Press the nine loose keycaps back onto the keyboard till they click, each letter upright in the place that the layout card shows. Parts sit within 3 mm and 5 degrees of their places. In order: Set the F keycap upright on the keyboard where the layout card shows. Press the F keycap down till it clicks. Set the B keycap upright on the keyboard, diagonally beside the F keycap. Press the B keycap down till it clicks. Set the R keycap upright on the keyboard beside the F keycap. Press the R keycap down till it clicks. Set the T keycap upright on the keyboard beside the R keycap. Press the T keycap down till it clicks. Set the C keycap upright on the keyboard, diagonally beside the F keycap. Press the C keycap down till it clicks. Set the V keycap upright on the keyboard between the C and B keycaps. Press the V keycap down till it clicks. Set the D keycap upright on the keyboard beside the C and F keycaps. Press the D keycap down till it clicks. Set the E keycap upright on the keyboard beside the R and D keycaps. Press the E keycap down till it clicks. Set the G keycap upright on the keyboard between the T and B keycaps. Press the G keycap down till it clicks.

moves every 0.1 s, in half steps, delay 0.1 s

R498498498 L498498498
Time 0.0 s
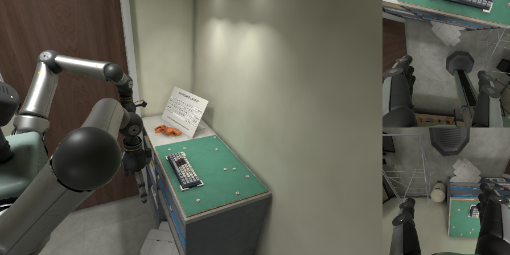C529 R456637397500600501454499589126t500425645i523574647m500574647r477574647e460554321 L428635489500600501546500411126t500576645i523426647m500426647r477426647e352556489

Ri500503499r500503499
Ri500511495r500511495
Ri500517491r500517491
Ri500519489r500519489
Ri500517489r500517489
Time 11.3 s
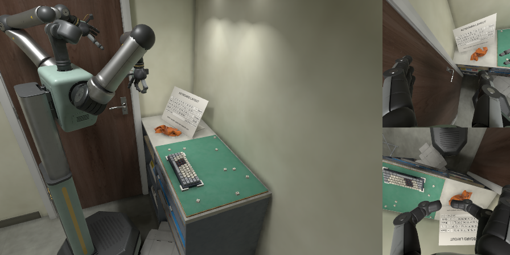C529 R428614563499600500433499574015t500482629i523603629m500515630r477603629e451530490 L360550608545564562548542423126t500576645i523426647m500426647r477426647e256528574

B500499500
B502499500
B505499500
B507499500
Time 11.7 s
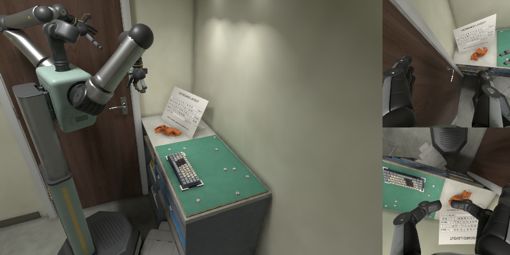C529 R427613561500600501433499574015t500482629i523603629m500515630r477603629e452530490 L359549606545563563548542423126t500576645i523426647m500426647r477426647e258528574

B508499500
B509499500
B509498500
B509498500
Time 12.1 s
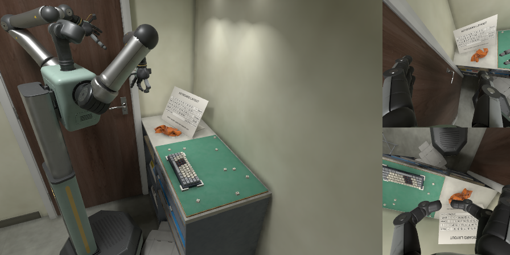C529 R432613565499600500433499574015t500482629i523603629m500515630r477603629e455530492 L364549610545564562548542423126t500576645i523426647m500426647r477426647e261528576

B510498500
B510498499
B510498500
B509498500
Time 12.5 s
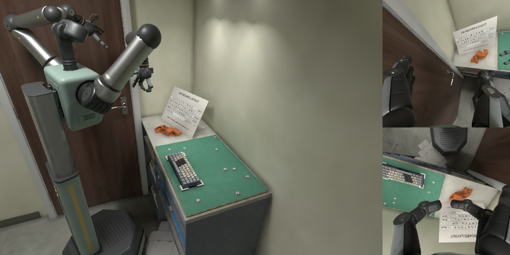C529 R435613566499600501433499574015t500482629i523603629m500515630r477603629e459530495 L367549611545564563548542423126t500576645i523426647m500426647r477426647e265528579

B509498500
B508498500
B507499500
B506499500
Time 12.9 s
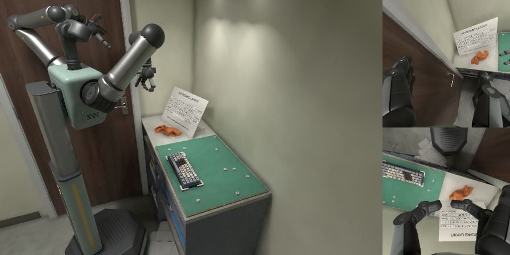C529 R438613568499600500433499574015t500482629i523603629m500515630r477603629e462530496 L370549613545564563548542423126t500576645i523426647m500426647r477426647e268528580

B505499500
hold
hold
B501499500
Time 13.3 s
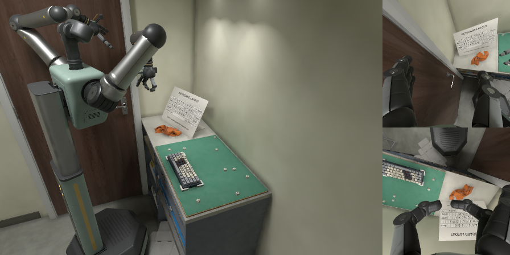C529 R439613569499600500433499574015t500482629i523603629m500515630r477603629e463530497 L371549614545564563548542423126t500576645i523426647m500426647r477426647e269528581

B502499500
B504499500
B505499500
B506499500
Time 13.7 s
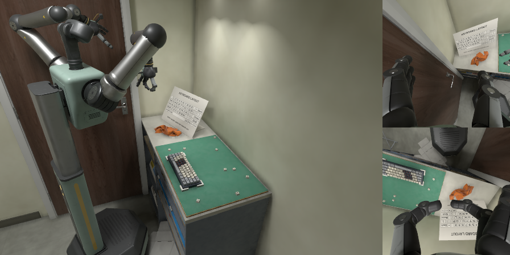C529 R440613569500600501433499574015t500482629i523603629m500515630r477603629e465530497 L372549614545564563548542423126t500576645i523426647m500426647r477426647e270528581

B507499500
B509498500
B510498500
B510498500
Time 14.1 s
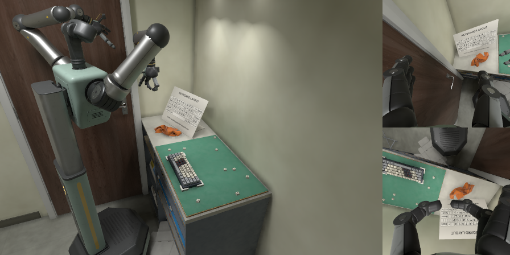C529 R443613571500600501433499574015t500482629i523603629m500515630r477603629e468530499 L375549616545564563548542423126t500576645i523426647m500426647r477426647e274528583

B509498500
B509498500
B509499500
B509499500
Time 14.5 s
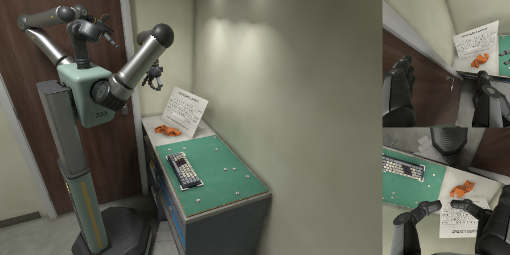C529 R448613574499600501433499574015t500482629i523603629m500515630r477603629e471530502 L380549619545564563548542423126t500576645i523426647m500426647r477426647e277528586

B508499500
B507499500
B506499500
B505499500
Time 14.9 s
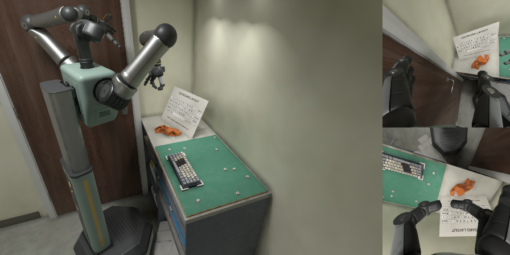C529 R450613576499600500433499574015t500482629i523603629m500515630r477603629e474530504 L382549621545564563548542423126t500576645i523426647m500426647r477426647e280528588

hold
B501500500
hold
hold
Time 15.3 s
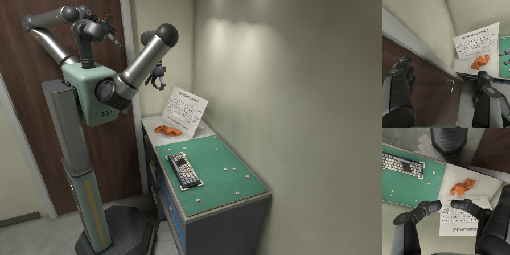C529 R451613576499600501433499574015t500482629i523603629m500515630r477603629e475530504 L383549621545564563548542423126t500576645i523426647m500426647r477426647e280528588

hold
hold
R502512494
R505526490
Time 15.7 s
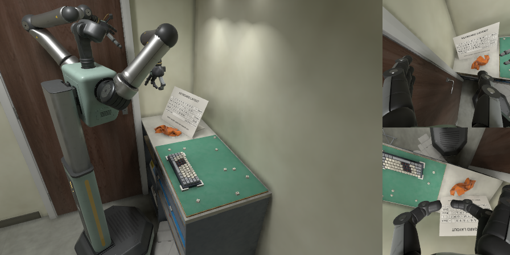C529 R451614576499600500433499574015t500482629i523603629m500515630r477603629e475530504 L383549621545564563548542423126t500576645i523426647m500426647r477426647e280528588

R509546487502498500500
R511566483502496502500
R516588477502494502500e536540503
R518606475e538546507
